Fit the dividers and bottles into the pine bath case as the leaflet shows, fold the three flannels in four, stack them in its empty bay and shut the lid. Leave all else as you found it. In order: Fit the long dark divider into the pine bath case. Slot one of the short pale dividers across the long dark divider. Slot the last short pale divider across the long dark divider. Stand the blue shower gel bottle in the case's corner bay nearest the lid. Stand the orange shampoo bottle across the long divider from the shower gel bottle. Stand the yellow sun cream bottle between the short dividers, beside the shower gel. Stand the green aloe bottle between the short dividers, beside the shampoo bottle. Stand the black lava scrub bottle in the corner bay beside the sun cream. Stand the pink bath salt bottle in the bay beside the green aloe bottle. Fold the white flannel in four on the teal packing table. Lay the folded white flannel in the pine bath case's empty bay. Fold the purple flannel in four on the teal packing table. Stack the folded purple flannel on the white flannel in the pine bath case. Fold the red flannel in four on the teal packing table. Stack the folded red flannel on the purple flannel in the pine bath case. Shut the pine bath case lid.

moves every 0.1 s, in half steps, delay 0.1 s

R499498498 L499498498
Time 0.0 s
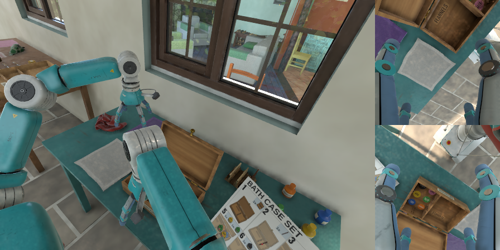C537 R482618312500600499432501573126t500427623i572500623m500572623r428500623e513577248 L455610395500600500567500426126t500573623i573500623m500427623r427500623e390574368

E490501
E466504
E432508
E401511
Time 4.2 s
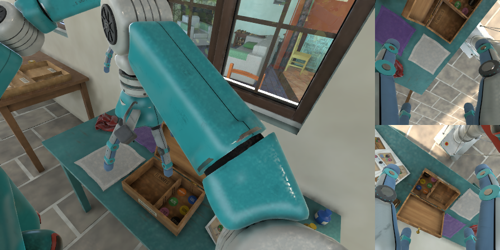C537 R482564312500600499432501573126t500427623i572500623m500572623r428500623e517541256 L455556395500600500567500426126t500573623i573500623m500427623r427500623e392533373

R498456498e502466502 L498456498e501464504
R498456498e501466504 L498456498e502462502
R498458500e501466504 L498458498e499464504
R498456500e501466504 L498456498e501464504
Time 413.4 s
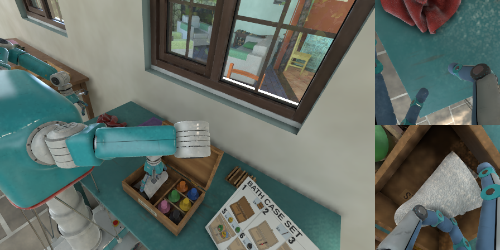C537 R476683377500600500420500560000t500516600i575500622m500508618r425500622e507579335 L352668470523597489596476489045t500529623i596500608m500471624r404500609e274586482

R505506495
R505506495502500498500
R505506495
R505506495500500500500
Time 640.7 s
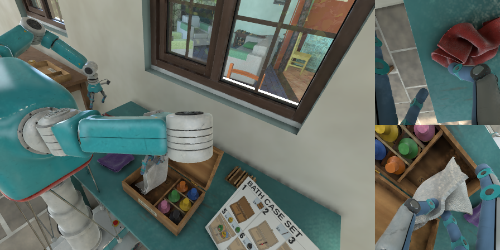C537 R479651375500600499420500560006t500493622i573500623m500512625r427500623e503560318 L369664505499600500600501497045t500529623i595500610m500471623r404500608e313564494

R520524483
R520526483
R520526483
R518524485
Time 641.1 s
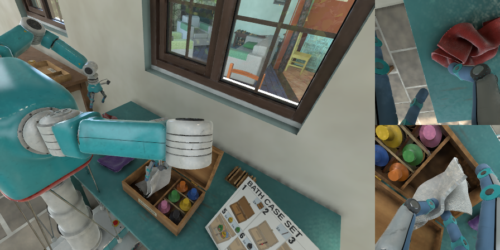C537 R483657372500600499419500559006t500493622i573500623m500512625r427500623e503562315 L369664505499600500600501497045t500529623i595500610m500471623r404500608e313564494

R517522487
R514518490503500499500e499500502
R509514490
R506508494
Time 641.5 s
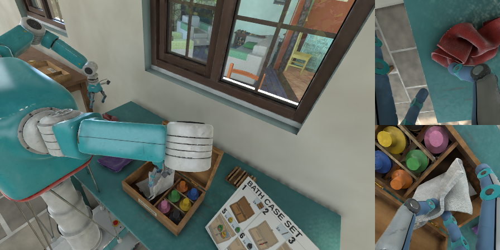C537 R486662369500600500419500559006t500493622i573500623m500512625r427500623e503563314 L369664505499600500600501497045t500529623i595500610m500471623r404500608e313564494

R504504495
hold
hold
hold
R496498501498500499500
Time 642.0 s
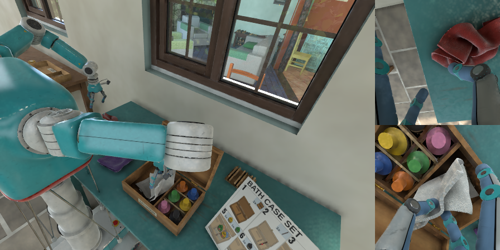C537 R487663369500600500419500559006t500493622i573500623m500512625r427500623e503564314 L369664505499600500600501497045t500529623i595500610m500471623r404500608e313564494

R495500503
R489500507497500497500
R487500508496500494500
R481502513494500492500
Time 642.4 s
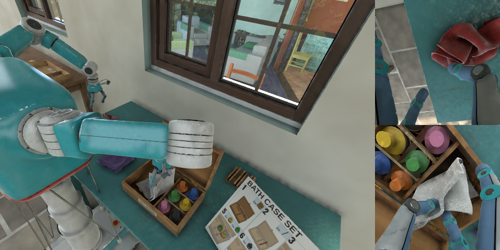C537 R486663370502600498419502559006t500493623i573500623m500512625r427500623e504564316 L369664505499600500600501497045t500529623i595500610m500471623r404500608e313564494

R476504515493502489500
R474506517491502489500
R473506519491500489500
R471508518493500489500
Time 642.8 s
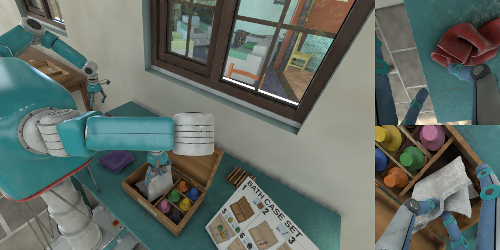C537 R481665373509599492420512559006t500493623i573500623m500512625r427500623e506566326 L369664505499600500600501497045t500529623i595500610m500471623r404500608e313564494

R471510518493500489500
R473512519493500489500
R475514517493500489500
R474514517492500491500
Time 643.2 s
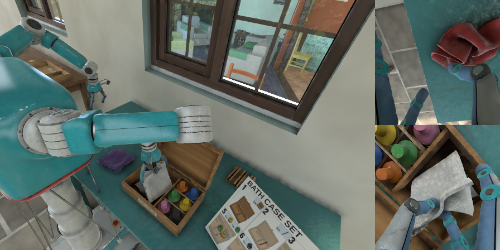C537 R476667377517598487422522558006t500492623i573500623m500511625r427500623e507571340 L369664505499600500600501497045t500529623i595500610m500471623r404500608e313564494

R474516515492500491500
R475518513494500492500
R477518513496500494500
R477518513496500494500
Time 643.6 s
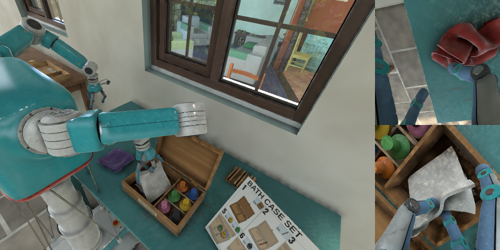C537 R471672380523596482423529557006t500492623i573500623m500511625r427500623e505577353 L369664505499600500600501497045t500529623i595500610m500471623r404500608e313564494

R477520512
R480522510499500497500
R482520509499500497500
R485516508499500497500
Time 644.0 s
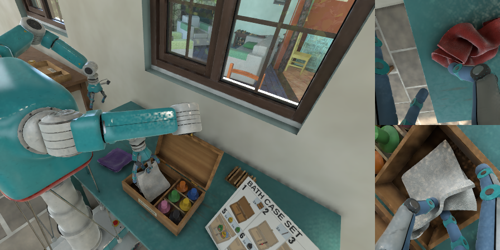C537 R467676383526594480424533556006t500492623i573500623m500511625r427500623e503582362 L369664505499600500600501497045t500529623i595500610m500471623r404500608e313564494

R487512506
R491506503
R495502503498500499500
R497500501
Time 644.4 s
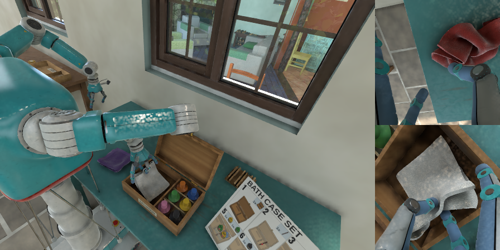C537 R464679384527594480424534556006t500492623i573500623m500511625r427500623e501586366 L369664505499600500600501497045t500529623i595500610m500471623r404500608e313564494

hold
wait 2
R499498497
R501500498502500501500
R503506497
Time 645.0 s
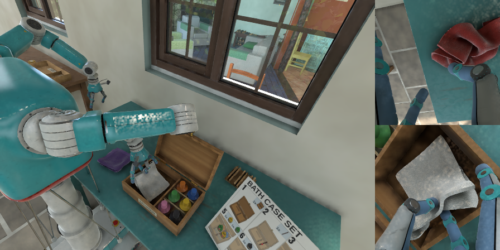C537 R464679385527594479425534556006t500492623i573500623m500511625r427500623e501586367 L369664505499600500600501497045t500529623i595500610m500471623r404500608e313564494

R503510497503500503500
R503512497505500504500
R506514496504500506500
R508518494504500506500
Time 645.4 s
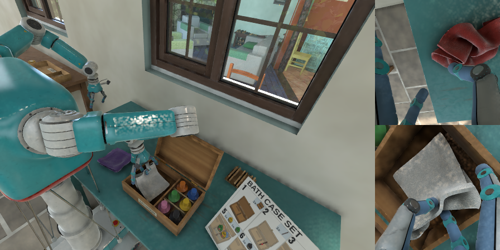C537 R465682384525595481424532557006t500492623i573500623m500511625r427500623e501588364 L369664505499600500600501497045t500529623i595500610m500471623r404500608e313564494

R508520494506500506500
R508520494506500506500
R510518495506500506500
R508518496506500508500
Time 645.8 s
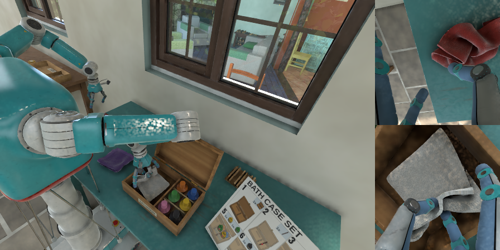C537 R467686383521597485423526558006t500492623i573500623m500511625r427500623e503589360 L369664505499600500600501497045t500529623i595500610m500471623r404500608e313564494

R508516496506500508500e505500485
R508514496504500506500
R505510497505500504500
R503506497503500503500
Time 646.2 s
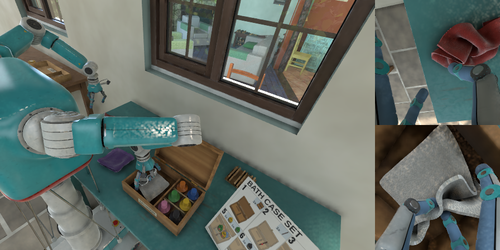C537 R468690383516598489421520559006t500492623i573500623m500511625r427500623e504590357 L369664505499600500600501497045t500529623i595500610m500471623r404500608e313564494

R501502496
hold
hold
hold
hold
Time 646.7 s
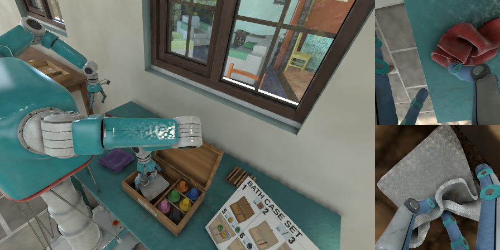C537 R469691383514598490421518559006t500492623i573500623m500511625r427500623e504590355 L369664505499600500600501497045t500529623i595500610m500471623r404500608e313564494

R498496499
R498492499
R501486498
R501480496
R501472496498500499500
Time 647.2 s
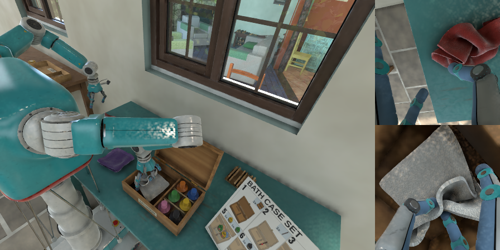C537 R469690383514598490421518559006t500492623i573500623m500511625r427500623e505589355 L369664505499600500600501497045t500529623i595500610m500471623r404500608e313564494

R503466497
R505462497499498497500
R506462494
R511462491502500501500
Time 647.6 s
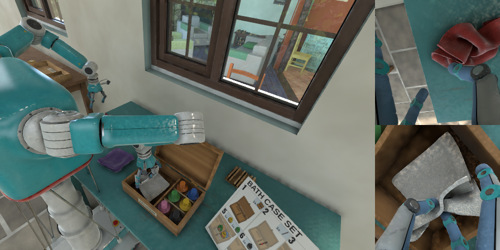C537 R470683382515598489421519558006t500492623i573500623m500511625r427500623e505585353 L369664505499600500600501497045t500529623i595500610m500471623r404500608e313564494

R514464488501500503500
R517466487503500505500
R518466485503500505500
R520466485504500506500
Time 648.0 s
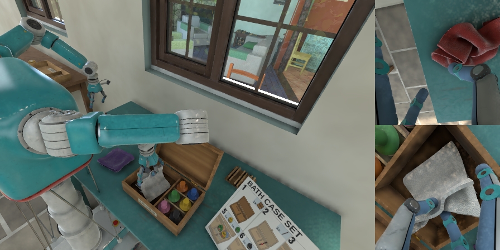C537 R473676380513599490420516558006t500492623i573500623m500511625r427500623e507578347 L369664505499600500600501497045t500529623i595500610m500471623r404500608e313564494

R520468483504500506500
R522470484504500506500
R523472482504500506500
R525476481504500506500
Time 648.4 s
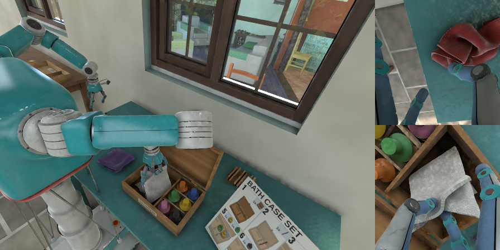C537 R478670377509599494420511559006t500492623i573500623m500511625r427500623e507572336 L369664505499600500600501497045t500529623i595500610m500471623r404500608e313564494

R526478479504500506500
R528482480504500506500
R530486478506500506500
R530492478504500506500
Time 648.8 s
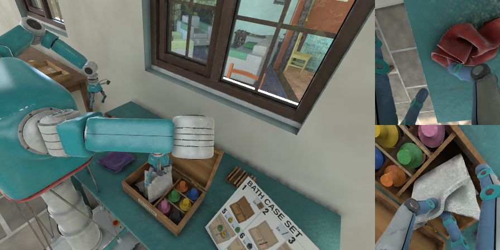C537 R483666372504600497420505559006t500492623i573500623m500511625r427500623e506567325 L369664505499600500600501497045t500529623i595500610m500471623r404500608e313564494

R528496480504500506500
R525504483503500505500
R522508484501500503500
R517510487
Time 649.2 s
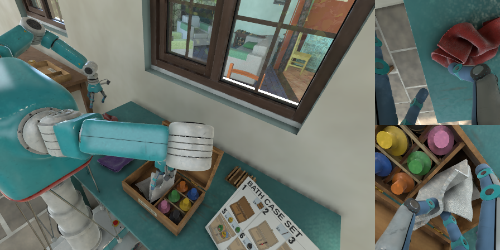C537 R489666369500600500419500559006t500492623i573500623m500511625r427500623e504565316 L369664505499600500600501497045t500529623i595500610m500471623r404500608e313564494

R512510489
R507508492
R504504495
hold
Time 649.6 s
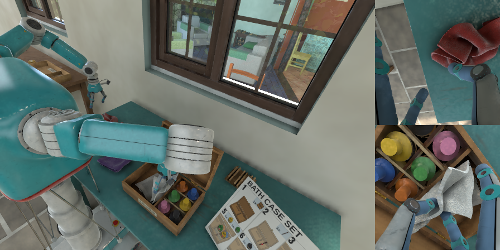C537 R491668367500600500419500559006t500492623i573500623m500511625r427500623e504566314 L369664505499600500600501497045t500529623i595500610m500471623r404500608e313564494

R501498498502500501500
hold
hold
R498498499
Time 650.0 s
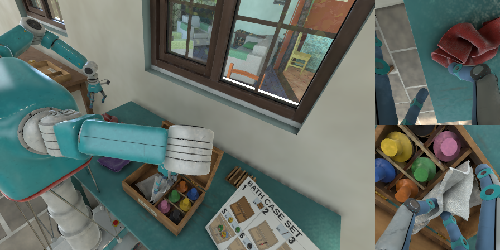C537 R492669366500600500419499559006t500492623i573500623m500511625r427500623e504566314 L369664505499600500600501497045t500529623i595500610m500471623r404500608e313564494

hold
hold
hold
hold
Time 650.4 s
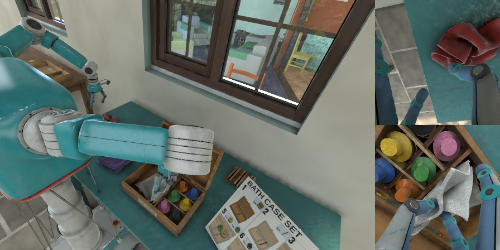C537 R492669367500600500419499559006t500492623i573500623m500511625r427500623e504566314 L369664505499600500600501497045t500529623i595500610m500471623r404500608e313564494

hold
hold
hold
hold
R497498501498500499500
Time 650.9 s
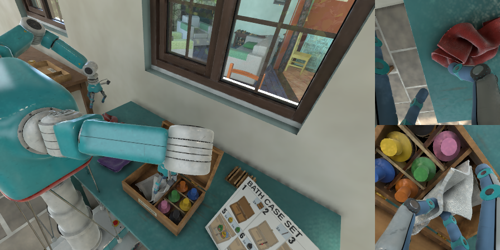C537 R492669367500600500419499559006t500492623i573500623m500511625r427500623e504566314 L369664505499600500600501497045t500529623i595500610m500471623r404500608e313564494

R495498503497500497500
R489500507496500494500
R484502510492500491500e509506537
R479504512490500486500e511508556
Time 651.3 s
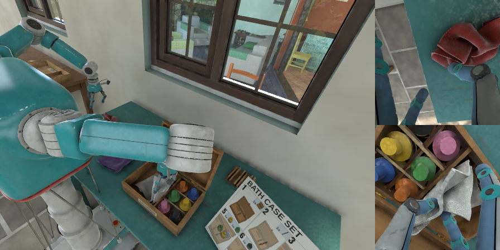C537 R491669367502600498419503559006t500492623i573500623m500511625r427500623e505567316 L369664505499600500600501497045t500529623i595500610m500471623r404500608e313564494

R474506517489500484500
R472508520487500481500
R470510520485500480500
R470510520483500480500
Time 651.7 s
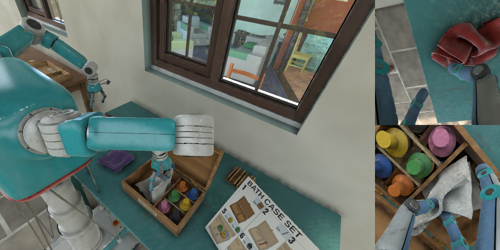C537 R486671371513599490421517558006t500492623i573500623m500511625r427500623e507569330 L369664505499600500600501497045t500529623i595500610m500471623r404500608e313564494

R470510520484502478500
R472512520484502478500
R472514520484500478500
R473516519482500477500
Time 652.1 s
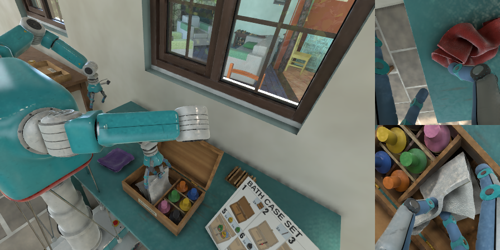C537 R481673375529593478425536556006t500491623i573500623m500510624r427500623e506576349 L369664505499600500600501497045t500529623i595500610m500471623r404500608e313564494

R473516519482500477500
R473516519484500478500
R475518519484500478500
R475518517485500480500
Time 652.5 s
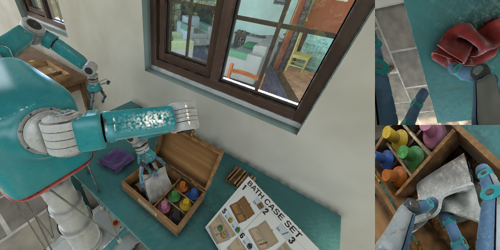C537 R475677379544584467433555550005t500491624i573500623m500510624r427500623e500585368 L369664505499600500600501497045t500529623i595500610m500471623r404500608e313564494

R478516516487500483500
R481514513489500484500
R487510508492500487500
R490506505494500492500
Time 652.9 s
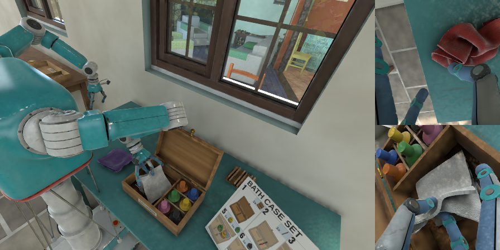C537 R471681383555573459441568544005t500491624i573500623m500509624r427500623e491594381 L369664505499600500600501497045t500529623i595500610m500471623r404500608e313564494

R493504502495500496500
hold
hold
hold
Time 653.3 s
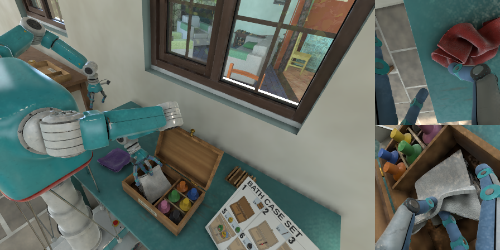C537 R470682384557569457444572541005t500491624i573500623m500509624r427500623e488597383 L369664505499600500600501497045t500529623i595500610m500471623r404500608e313564494

hold
Rt500496499
Rt500493498
Rt500493498
Rt500492499
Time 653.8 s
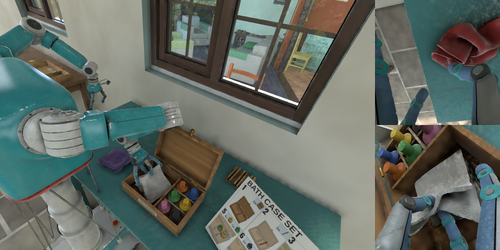C537 R470682384557569457444572541008t500485623i573500623m500506623r427500623e488596383 L369664505499600500600501497045t500529623i595500610m500471623r404500608e313564494

Rt500489500
Rt500487501
hold
hold
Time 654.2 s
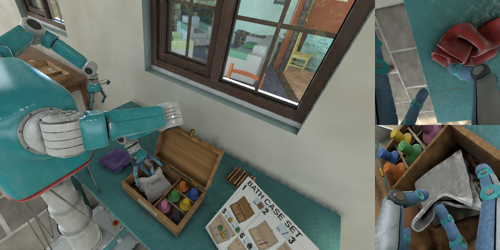C537 R470682384557569457444572541018t500472623i573500623m500504622r427500623e488596383 L369664505499600500600501497045t500529623i595500610m500471623r404500608e313564494

hold
Rt500499500
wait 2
R497496501
R492492504502500501500
R487488508504500501500
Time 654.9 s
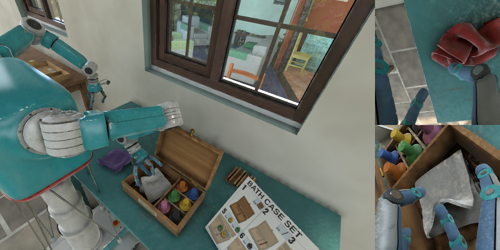C537 R470682384557569457444572541022t500469623i573500623m500504621r427500623e488596384 L369664505499600500600501497045t500529623i595500610m500471623r404500608e313564494

R482484511505500504500
R479478514508498509500
R475472517512500514500
R475464517517500520500
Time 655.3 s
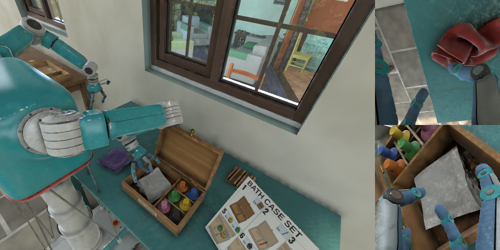C537 R466679387555573460441568544022t500469623i573500623m500504621r427500623e488594384 L369664505499600500600501497045t500529623i595500610m500471623r404500608e313564494

R477458513519500525500e527452475
R480458510520500528500e530454466
R480460510519500525500
R484468510516500522500
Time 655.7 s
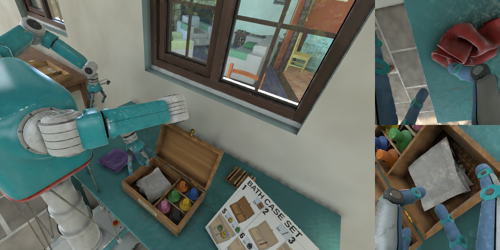C537 R461672390541586470431551552022t500469623i573500623m500504621r427500623e494585379 L369664505499600500600501497045t500529623i595500610m500471623r404500608e313565494

R487474506513500519500
R492482504509500511500
R495488503504500506500
hold
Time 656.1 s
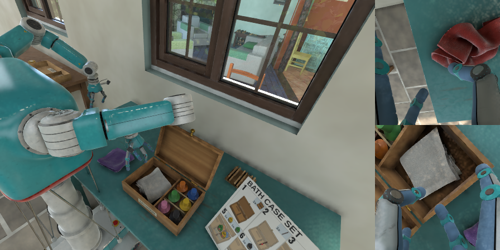C537 R458667392529593479425536556022t500469623i573500623m500504621r427500623e498581372 L369664505499600500600501497045t500529623i595500610m500471623r404500608e313565493

hold
R499498497500500500500
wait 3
R497498501501500503500
R492500504504498506500
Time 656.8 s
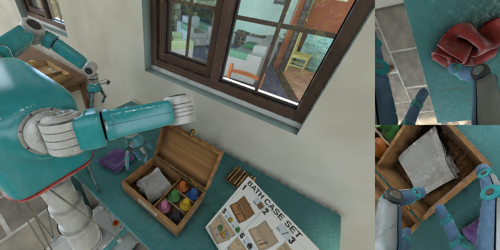C537 R458666392528594480425534556022t500469623i573500623m500504621r427500623e498581372 L369664505499600500600501497045t500529623i595500610m500471623r404500608e313565493

R487502508508498509500
R479506512508498513500
R471510518513496519500
R465512522516494522500
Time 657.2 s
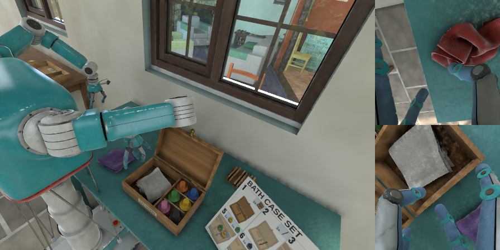C537 R454668395520597485421525557022t500469623i573500623m500504621r427500623e499582371 L369664505499600500600501497045t500529623i595500610m500471623r404500608e313565493

R461512523517494525500
R458514526519494527500
R458516526519494527500
R460520527519494527500
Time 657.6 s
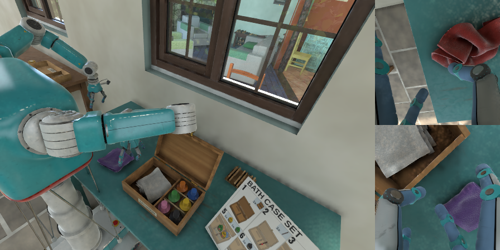C537 R445671401502600498416503555022t500469623i573500623m500504621r427500623e500586368 L369664505499600500600501497045t500529623i595500610m500471623r404500608e313565493

R462526526517494525500
R463534524514496521500
R466540520511496518500
R469546519510496516500
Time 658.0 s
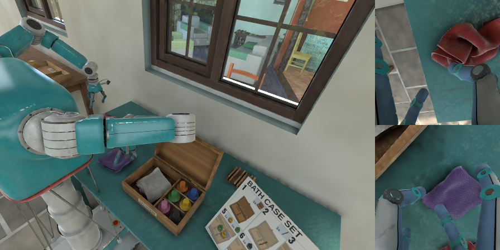C537 R437678407485598509416482551022t500469623i573500623m500504621r427500623e500594365 L369664505499600500600501497045t500529623i595500610m500471623r404500608e313565493

R474548515508496513500
R482546511507498511500
R487538506
R492532504503500503500
